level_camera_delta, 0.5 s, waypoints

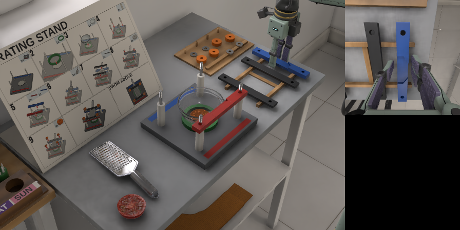R 320 851 1162, 0 100 0, 67 0 74, 39. Base. Camera 882, 0 68 73, 100 0 0

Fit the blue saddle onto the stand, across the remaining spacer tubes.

R500501501500500501461 B500500500
